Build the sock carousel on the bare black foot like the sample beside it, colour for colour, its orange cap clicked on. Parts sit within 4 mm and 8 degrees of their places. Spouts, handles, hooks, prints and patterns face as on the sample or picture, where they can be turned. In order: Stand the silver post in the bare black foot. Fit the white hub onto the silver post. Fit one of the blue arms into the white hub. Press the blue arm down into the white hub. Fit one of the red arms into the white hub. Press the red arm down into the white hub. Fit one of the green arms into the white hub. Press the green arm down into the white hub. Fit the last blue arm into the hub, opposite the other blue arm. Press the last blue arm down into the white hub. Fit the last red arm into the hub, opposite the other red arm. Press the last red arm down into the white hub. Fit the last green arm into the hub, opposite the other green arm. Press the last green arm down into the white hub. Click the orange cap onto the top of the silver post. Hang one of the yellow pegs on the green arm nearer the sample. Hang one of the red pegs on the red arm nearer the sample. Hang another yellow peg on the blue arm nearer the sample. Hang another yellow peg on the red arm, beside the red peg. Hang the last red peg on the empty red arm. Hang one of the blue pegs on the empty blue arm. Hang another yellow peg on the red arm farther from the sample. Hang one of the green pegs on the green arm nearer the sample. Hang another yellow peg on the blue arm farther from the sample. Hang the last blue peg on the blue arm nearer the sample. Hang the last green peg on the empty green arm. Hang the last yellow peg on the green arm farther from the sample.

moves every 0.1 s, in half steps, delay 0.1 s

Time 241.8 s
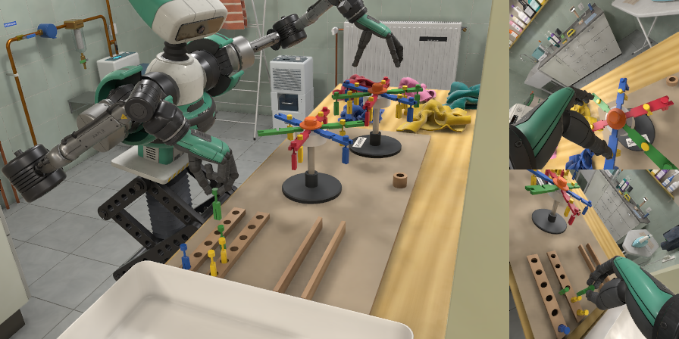C526 R475610463499600501598501517007t515536624i524558625m507559625r490541561l479540555e383599474 L580593601500600500403500525096t515512623i521394624m504394625r487393622l472396602e524582676

R584432507500492500500
R585434513500490500500
R588436518498490498500e575422493
R587438522498492498500e575424501
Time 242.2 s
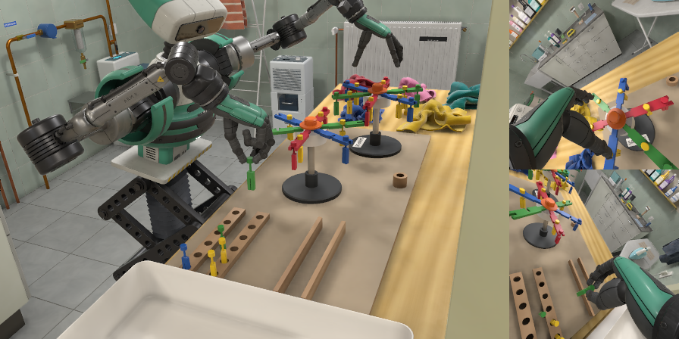C526 R494595465499600501597501524007t515536624i524558625m507559625r490541561l479540555e400582469 L580593601500600500403500525096t515512623i521394624m504394625r487393622l472396602e524582676

R587440526500492498500e580430508
R585444532500490500500
R584446537498490500500
R585448546498492498500
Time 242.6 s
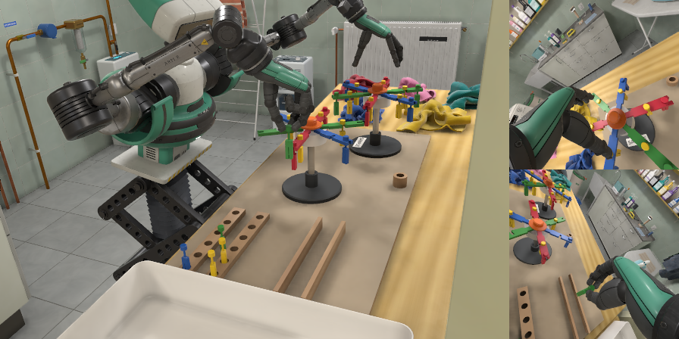C526 R513583471499600500595501531007t515536624i524558625m507559625r490541561l479540555e419568472 L580593601500600500403500525096t515512623i521394624m504394625r487393622l472396602e524582676

R584452550500492498500
R583456555500492498500e583458541
R580460561500492498500e582462547
R576466568500490500500e579470553
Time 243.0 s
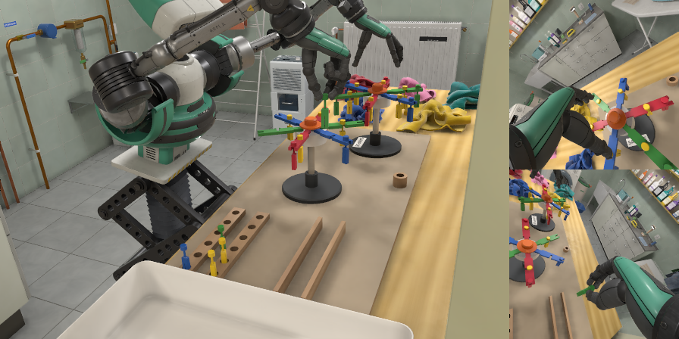C526 R531573482499600500593501537007t515536624i524558625m507559625r490541561l479540555e438559481 L580594601500600500403500525096t515512623i521394624m504394625r487393622l472396602e524582676

R573472574498490500500
R569480581498492498500
R567492585500492498500
R560500588500490500500
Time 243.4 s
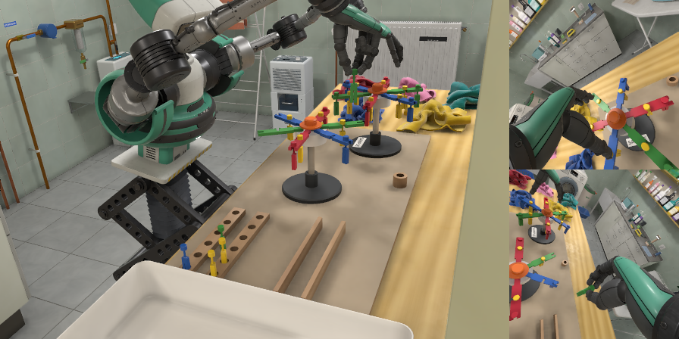C526 R547568499499600500590501544007t515536624i524558625m507559625r490541561l479540555e454556493 L580594601500600500403500525096t515512623i521394624m504394625r487393622l472396602e524582676

R555512591500490500500e549500553
R546526593500492498500e535500538
R539540590500492498500e528508524
R532558582500492500500e522516513
